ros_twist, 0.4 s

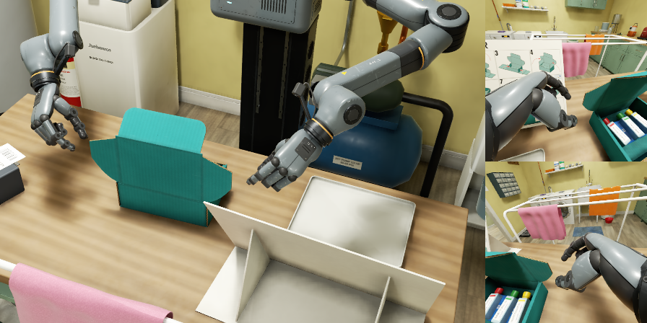R 684 -221 170, 4 70 -71, 100 -6 0, 20, tips 17 21 124, 26 72 125, 6 44 74, -13 40 67. L 640 198 174, 6 -63 -77, -100 -3 -5, 22, tips 17 -19 124, 26 -71 125, 6 -44 75, -13 -40 67. Base. Camera 1551 480 1001, -73 -26 -64, -36 93 3

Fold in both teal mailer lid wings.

right_twist: {linear: {x: 0.000, y: 0.000, z: 0.000}, angular: {x: 0.00, y: 0.00, z: 0.00}}
right_gripper: {position: 0.020}
right_thumb: {thumb_x: 0.000, thumb_y: 0.000, thumb_z: 0.000}
right_index: {index_x: 0.000, index_y: 0.000, index_z: 0.000}
right_middle: {middle_x: 0.000, middle_y: 0.000, middle_z: 0.000}
right_ring: {ring_x: 0.000, ring_y: 0.000, ring_z: 0.000}
left_twist: {linear: {x: 0.031, y: -0.024, z: -0.011}, angular: {x: -0.25, y: 0.10, z: 0.40}}
left_gripper: {position: 0.020}
left_thumb: {thumb_x: 0.000, thumb_y: -0.001, thumb_z: -0.001}
left_index: {index_x: -0.001, index_y: -0.001, index_z: -0.001}
left_middle: {middle_x: 0.000, middle_y: 0.000, middle_z: 0.000}
left_ring: {ring_x: 0.000, ring_y: 0.000, ring_z: -0.004}
cmd_vel: {linear: {x: 0.000, y: 0.000}, angular: {z: 0.000}}
